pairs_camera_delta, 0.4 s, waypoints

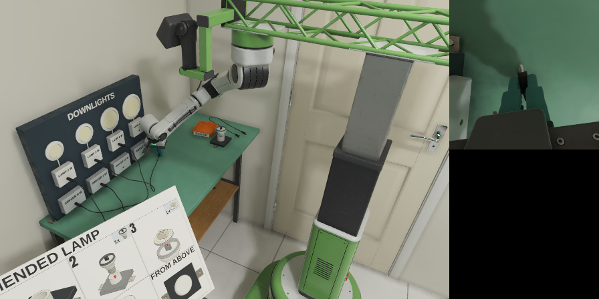R -331 18 1634, 3 59 81, 99 10 -11, 11. Base. Camera 961, 2 -83 -55

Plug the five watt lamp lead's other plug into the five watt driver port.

position x=+5 y=-28 z=-22 rotation rx=-2.7 ry=-20.7 rz=-14.4 grip=-11 | base forward=+0 left=+0 turn_left=+0.0
